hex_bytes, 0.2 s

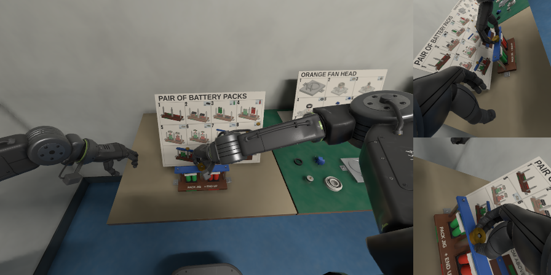R -15 487 311, 0 100 0, -68 0 73, 20, tips 6 24 103, 21 56 105, 6 56 105, -8 35 47, -18 35 43. L -256 442 273, 0 100 0, -78 0 -63, 40, tips 12 -13 104, 19 -66 105, 5 -66 105, -8 -34 55, -18 -33 50. Base. Camera 599, 0 74 68, 100 0 0

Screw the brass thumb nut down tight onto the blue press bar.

7F47FD8008087F8908F0E80D803805800800800800800800800800800800800800800800800800800800802800800800800800800800800800800800800800800800800800800
